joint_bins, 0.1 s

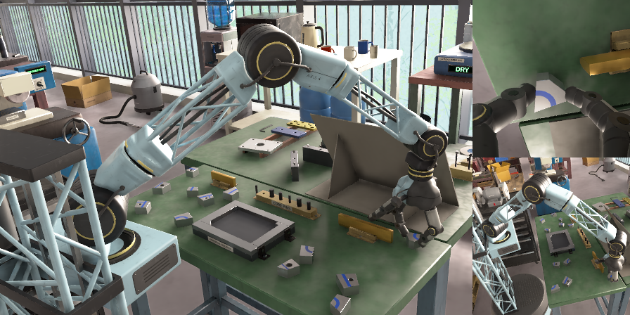R joints 46 50 5 79 -1 52 -111, 641 -531 33, 2 5 -100, 37 93 6, 34, tips 0 -31 175, 30 119 162, 0 27 178, -30 119 162. Torso joints 491. Camera -524 -843 767, 74 56 -38, 57 -82 -9

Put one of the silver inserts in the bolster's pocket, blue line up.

128 127 128 128 128 129 128 29 128 131 127 128 125 130 128 124 126 128 125 130 128
